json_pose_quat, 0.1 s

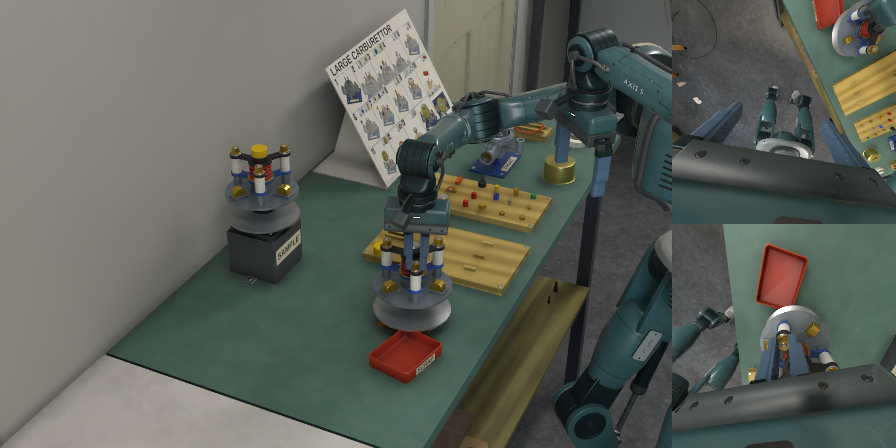R 558 -62 169, 0 1 -100, 89 -46 0, 14. L 340 93 393, 0 0 -100, 0 -100 0, 110. Base. Camera 1136 1393 1198, -24 -82 -52, -96 29 -2
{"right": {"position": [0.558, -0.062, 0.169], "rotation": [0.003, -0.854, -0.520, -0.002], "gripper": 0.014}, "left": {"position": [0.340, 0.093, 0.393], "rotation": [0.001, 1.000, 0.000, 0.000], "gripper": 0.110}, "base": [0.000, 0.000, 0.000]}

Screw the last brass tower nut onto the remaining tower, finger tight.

{"right": {"position": [0.557, -0.061, 0.169], "rotation": [0.002, -0.858, -0.514, -0.003], "gripper": 0.008}}
